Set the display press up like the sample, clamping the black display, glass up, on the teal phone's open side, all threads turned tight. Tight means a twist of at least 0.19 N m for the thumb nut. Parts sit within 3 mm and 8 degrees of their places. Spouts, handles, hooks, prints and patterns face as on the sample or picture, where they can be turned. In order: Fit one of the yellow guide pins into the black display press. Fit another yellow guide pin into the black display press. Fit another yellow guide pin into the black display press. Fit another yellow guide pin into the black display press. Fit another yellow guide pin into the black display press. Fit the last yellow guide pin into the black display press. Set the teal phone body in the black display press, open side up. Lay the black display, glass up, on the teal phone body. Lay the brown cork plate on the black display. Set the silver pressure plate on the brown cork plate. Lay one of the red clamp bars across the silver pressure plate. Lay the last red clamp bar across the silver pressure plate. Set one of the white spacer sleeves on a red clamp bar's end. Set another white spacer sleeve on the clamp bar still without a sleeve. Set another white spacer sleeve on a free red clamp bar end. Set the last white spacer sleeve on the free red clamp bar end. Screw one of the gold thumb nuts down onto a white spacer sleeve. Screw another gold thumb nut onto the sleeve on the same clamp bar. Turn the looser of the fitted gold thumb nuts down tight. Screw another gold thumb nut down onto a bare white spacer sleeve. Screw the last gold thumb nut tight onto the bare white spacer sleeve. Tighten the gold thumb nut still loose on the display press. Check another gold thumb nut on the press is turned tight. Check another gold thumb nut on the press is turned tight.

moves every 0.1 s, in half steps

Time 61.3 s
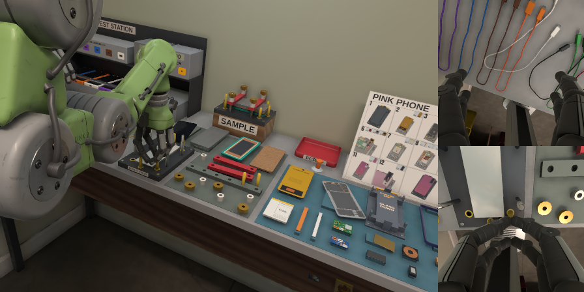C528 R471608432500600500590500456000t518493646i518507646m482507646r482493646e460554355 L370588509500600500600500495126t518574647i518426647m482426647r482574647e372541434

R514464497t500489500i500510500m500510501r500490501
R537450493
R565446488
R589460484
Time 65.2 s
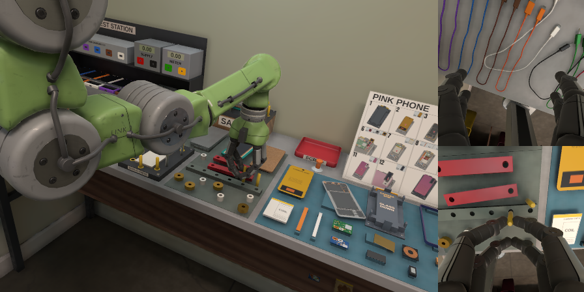C528 R529606424500600500589500454004t518489646i518509646m482506645r482494645e481550363 L370588509500600500600500495126t518574647i518426647m482426647r482574647e372541434

R466412504
R447428509i500488495
R425456515
R410478519499498502500
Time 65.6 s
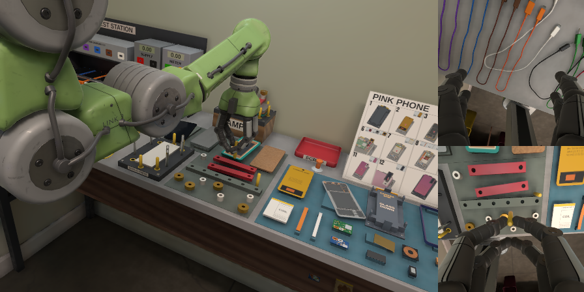C528 R519591426501600501589499454004t518489646i518509646m482506645r482494645e477543362 L370588509500600500600500495126t518574647i518426647m482426647r482574647e372541434

R402494519
R402498519
R402500519
R402500521500498500500
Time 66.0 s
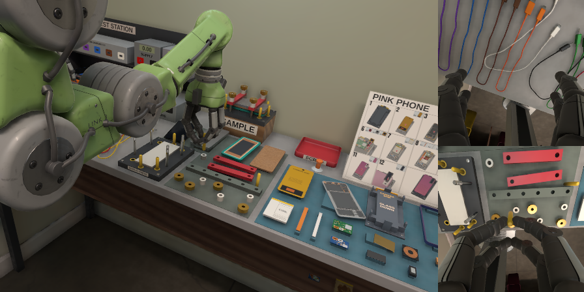C528 R498590431500600500589500455004t518489646i518509646m482506645r482494645e469544361 L370588509500600500600500495126t518574647i518426647m482426647r482574647e372541434

R402500521
R402500519
R402500519
R402504519500498502500
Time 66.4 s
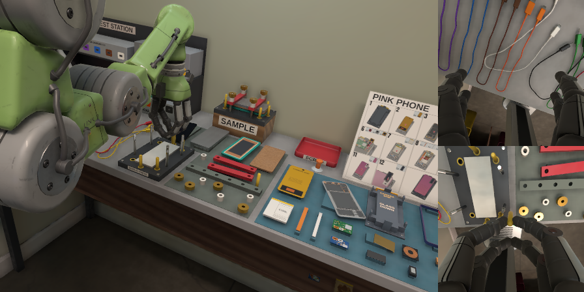C528 R477591435501600500590499455004t518489646i518509646m482506645r482494645e462546361 L370588509500600500600500495126t518574647i518426647m482426647r482574647e372541434

R404518520
R408536519
R420560516
R437574512
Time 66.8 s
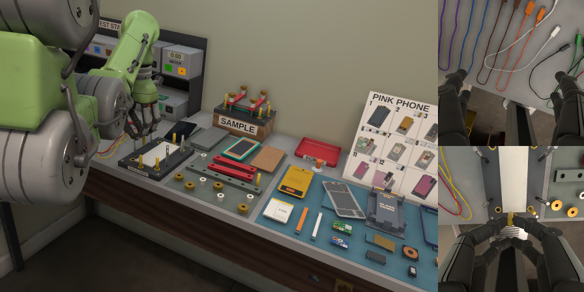C528 R458598440501600499590499456004t518489646i518509646m482506645r482494645e457551364 L370588509500600500600500495126t518574647i518426647m482426647r482574647e372541434

R460564506
R480542501
R493518498
R499506496
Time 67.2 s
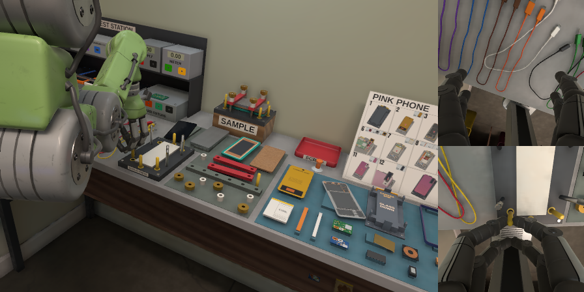C528 R452608441501600499590499456004t518489646i518509646m482506645r482494645e455556364 L370588509500600500600500495126t518574647i518426647m482426647r482574647e372541434

R501500498
hold
hold
hold
R501502498
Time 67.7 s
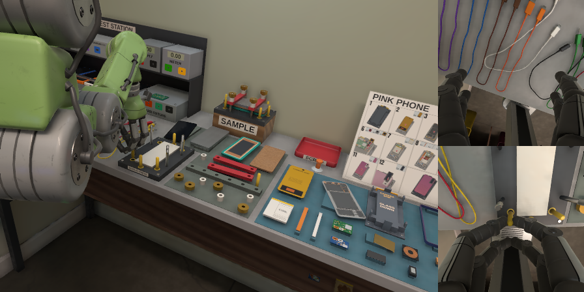C528 R452608441500600500590500456004t518489646i518509646m482506645r482494645e455556364 L370588509500600500600500495126t518574647i518426647m482426647r482574647e372541434

R501506498
R501508498
R501508498
R501508498
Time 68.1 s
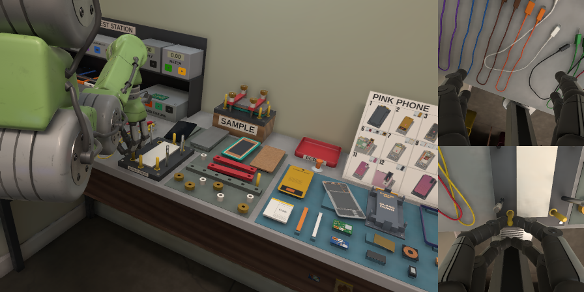C528 R452610441500600500590500456004t518489646i518509646m482506645r482494645e455557364 L370588509500600500600500495126t518574647i518426647m482426647r482574647e372541434

R501506498
R501504498
R501504498
hold
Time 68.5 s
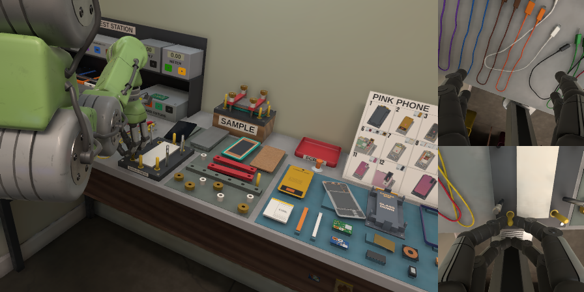C528 R452611441500600500590500456004t518489646i518509646m482506645r482494645e455558364 L370588509500600500600500495126t518574647i518426647m482426647r482574647e372541434

hold
hold
Rt500505498i500494498m500494498r500506498
R501498496t500501500i500499500m500499500r500501500
Rt500499500i500501500m500501500r500499500
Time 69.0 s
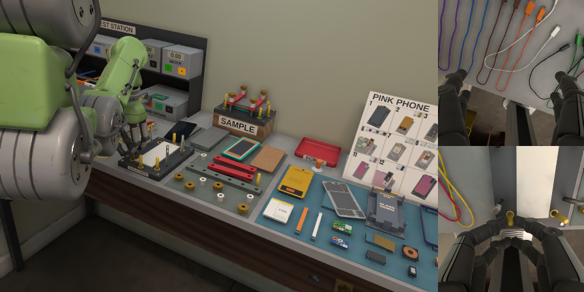C528 R452611441500600500590500456006t518489646i518510647m482507646r482494646e455558364 L370588509500600500600500495126t518574647i518426647m482426647r482574647e372541434

R500496498t500498500i500501500m500502500r500498500
R500486498t500498499i500502499m500502499r500498499
R497478497t500497500i500503500m500503500r500497500
R499474496t500498500m500502500r500498500
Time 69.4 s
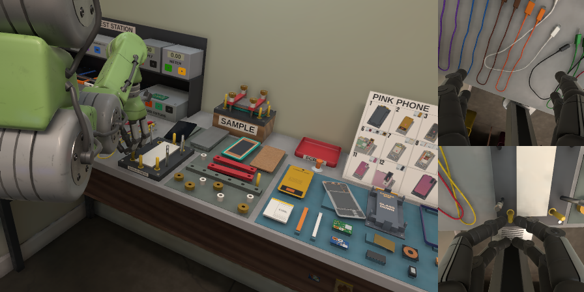C528 R452608441500600500590500456011t518486646i518513646m482509646r482491646e455557364 L370588509500600500600500495126t518574647i518426647m482426647r482574647e372541434

R499478496t500499500i500502500m500504500r500496500
R501486498m500504500r500495500
Ri500501500m500504501r500496501
Rt500500501m500503501r500497501
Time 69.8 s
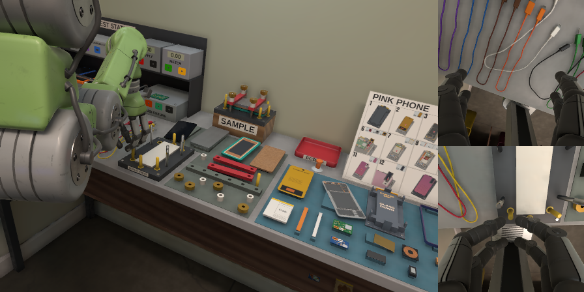C528 R452606441500600500590500456013t518485646i518514646m482513646r482486646e455555364 L370588509500600500600500495126t518574647i518426647m482426647r482574647e372541434

Rm500502501
Rt500501500i500498500m500498500r500502500
R501498498t500505500i500495500m500496500r500504500
R502498500500498502500t500505500m500495500
R502500500t500505500i500495500m500495500r500504500
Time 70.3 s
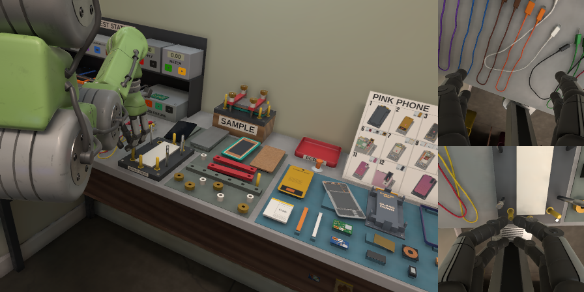C528 R452606441500600500590500457005t518490647i518510647m482510647r482489646e455555365 L370588509500600500600500495126t518574647i518426647m482426647r482574647e372541434

Rt500505500i500495500m500495500r500505500
R500504498t500505500i500495500m500495500
R500506498t500504500i500495500m500496500r500505500
R501512496t500503498i500495498m500496498r500504498
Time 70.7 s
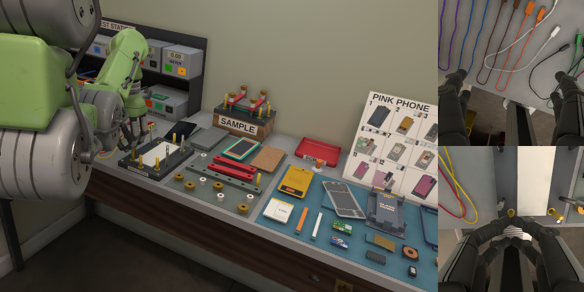C528 R452607441499600500590500457000t518494647i518507647m482507647r482493647e455556365 L370588509500600500600500495126t518574647i518426647m482426647r482574647e372541434

R500516494t500505498i500493497m500494497r500506497
R500518494t500507497i500490496m500490496r500510496
R499516494t500508497i500490496m500490496
R499512496t500508496i500489495m500489495r500511495
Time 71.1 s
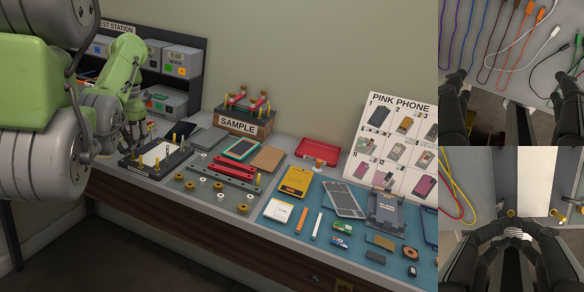C528 R452609441500600501590501457000t518494647i518506646m482505647r482494647e455557364 L370588509500600500600500495126t518574647i518426647m482426647r482574647e372541434

Rt500507497i500491496m500491496r500509496
hold
hold
R501502496t500505498i500492497m500493497r500507497
R503492495498502500500t500499499i500499499m500500499r500500499
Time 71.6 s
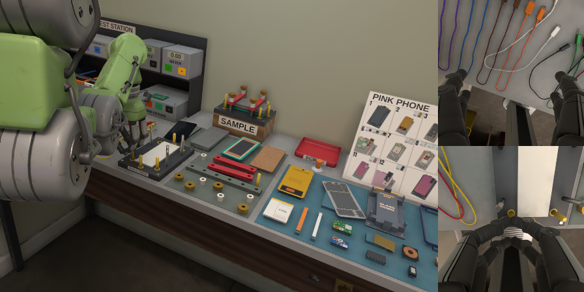C528 R452609441500600500590500457000t518494647i518506646m482506647r482494646e455557364 L370588509500600500600500495126t518574647i518426647m482426647r482574647e372541434

R509480496498512500500t500492500i500507500m500508500r500492500
R522466497500526500500t500490500i500510500m500511500r500490500
R544454493500548500500
R562454491500570500500
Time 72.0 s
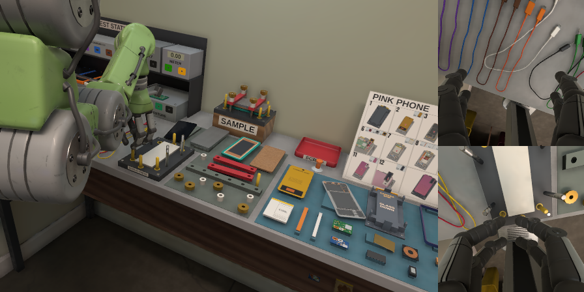C528 R458602440500600500577500436014t518484647i518515646m482515647r482485646e456555364 L370588509500600500600500495126t518574647i518426647m482426647r482574647e372541434

R580470490500590500500m500502500
R591488493500600500500
R597498494498604500500
R600500495498604499500
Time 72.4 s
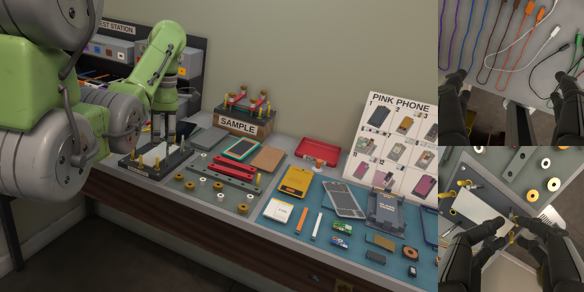C528 R477599439499600500515500401016t518484647i518516646m482516647r482484647e462556365 L370588509500600500600500495126t518574647i518426647m482426647r482574647e372541434

R604498494500606498500
R605498492500606498500
R609498491500606498500
R611498491500604500500
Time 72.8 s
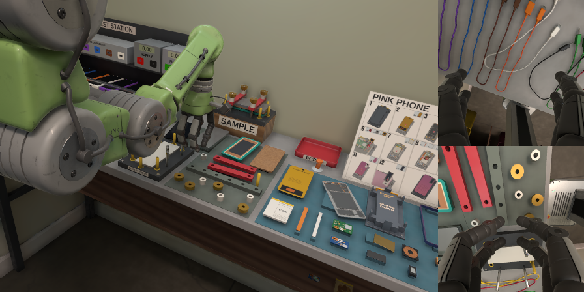C528 R499599439499600500442499418016t518484647i518516646m482516647r482484647e471557369 L370588509500600500600500495126t518574647i518426647m482426647r482574647e372541434

R615500490500604500500
R616500487500606498500
R618498485500606498500
R617500483501604498500
